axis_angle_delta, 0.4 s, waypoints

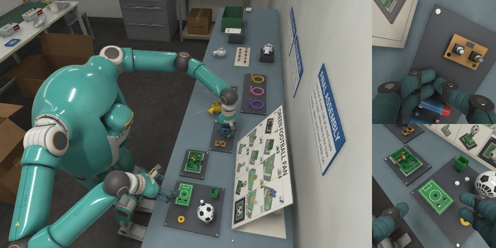R 408 -216 152, 41 50 -77, 77 -64 -1, 68, tips 0 -43 146, 12 42 146, -12 42 146. L 579 179 30, 1 0 -100, -94 -35 -1, 0, tips 0 7 145, 12 -6 147, -12 -7 147. Base. Camera 618 -634 936, -20 67 -72, 97 23 -6

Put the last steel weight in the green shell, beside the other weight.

right position: 0.0 0.1 0.1; gripper: 6.8; thumb: 0.0 0.0 0.0; index: 0.0 0.1 0.0; middle: 0.0 0.1 0.0
left position: 0.0 0.0 1.0; rotation: 0.04 -0.70 -0.71 0.7; thumb: 0.0 -0.4 -0.2; index: 0.0 0.4 -0.2; middle: 0.0 0.4 -0.2
base: 0.0 0.0 0.0
